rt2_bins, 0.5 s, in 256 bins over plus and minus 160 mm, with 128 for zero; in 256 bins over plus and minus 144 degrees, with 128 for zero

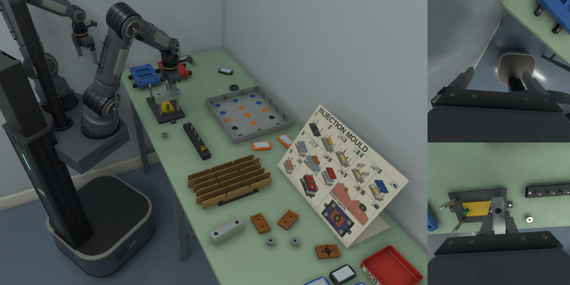R 384 -264 141, 0 1 -100, -47 -88 0, 26. L 330 259 160, 0 0 -100, 0 -100 0, 110. Base. Camera -581 -1229 1058, 59 45 -67, 60 -80 0

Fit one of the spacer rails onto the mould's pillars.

0 128 128 87 128 128 128 255 128 128 128 128 128 128 0 128 128 128
